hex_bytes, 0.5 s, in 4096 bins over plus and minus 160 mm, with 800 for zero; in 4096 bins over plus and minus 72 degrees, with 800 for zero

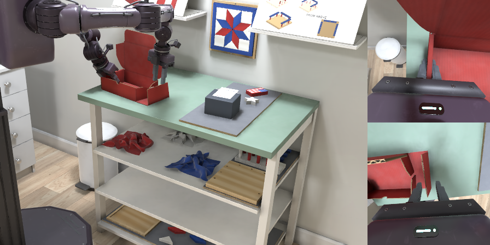R -81 623 1760, -8 100 4, 77 9 -63, 35. L -298 705 1960, 39 78 48, 78 0 -63, 9. Base. Camera 730, 2 42 91, 100 -4 0

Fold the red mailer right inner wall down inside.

86B74C8786BAA577B9AF2800800800800800800EE3800800800
